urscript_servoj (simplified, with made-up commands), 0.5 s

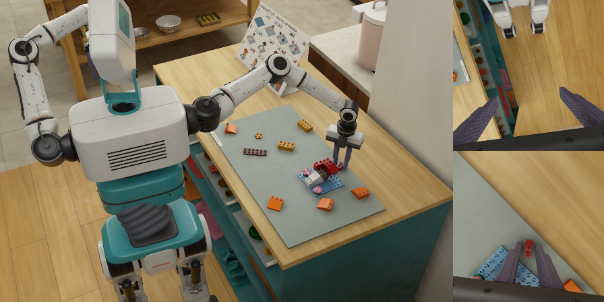R joints 109 63 109 70 68 61 -79, 26 -751 828, 0 0 -100, -73 -69 0, 29. L joints 128 6 -100 72 -53 97 -116, 440 -6 1171, 0 0 -100, 0 100 0, 128. Torso joints 370. Base. Camera -1179 69 2165, 71 -22 -67, -32 -95 -3
right: servoj([1.8968, 1.1046, 1.8950, 1.2257, 1.1806, 1.0600, -1.3870])
right: rq_move(196)
left: servoj([2.2279, 0.1059, -1.7453, 1.2489, -0.9222, 1.6928, -2.0169])
left: rq_move(0)
set_torso([0.370])
set_base([0.000, 0.000, 0.0000])

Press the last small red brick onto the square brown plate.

right: servoj([1.9075, 1.0943, 1.8696, 1.2349, 1.1868, 1.0751, -1.3914])
right: rq_move(254)
